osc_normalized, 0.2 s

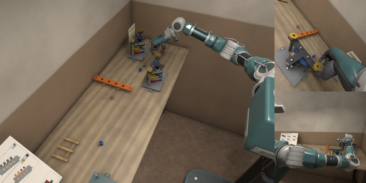R 611 -439 153, 1 0 -100, 93 36 1, 20, tips 11 20 124, 15 68 125, 7 43 74, -10 40 66, -22 39 60. Base. Camera 315 547 924, 27 -62 -74, -92 -40 0

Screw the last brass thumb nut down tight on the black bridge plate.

[-0.015, 0.074, 0.004, 0.000, 0.000, 0.000, 0.66, 0.010, 0.005, 0.001, 0.000, 0.007, 0.002, 0.000, 0.000, 0.000, 0.000, 0.000, 0.000, 0.000, 0.000, 0.000, 0.000, 0.000, 0.000]
